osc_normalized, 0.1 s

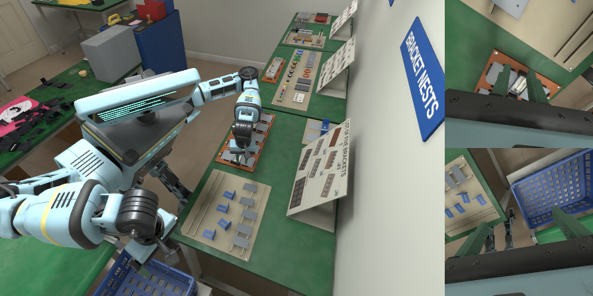R 469 -312 311, 0 0 -100, 0 -100 0, 110. L 407 233 78, -1 0 -100, -88 -48 1, 28. Base. Camera 729 -397 923, -39 56 -73, 84 54 -3

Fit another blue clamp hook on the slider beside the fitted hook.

[0.000, 0.000, 0.000, 0.000, 0.000, 0.000, -1.00, 0.040, -0.138, -0.011, -0.006, -0.005, -0.099, 0.48, 0.000, 0.000, 0.000]
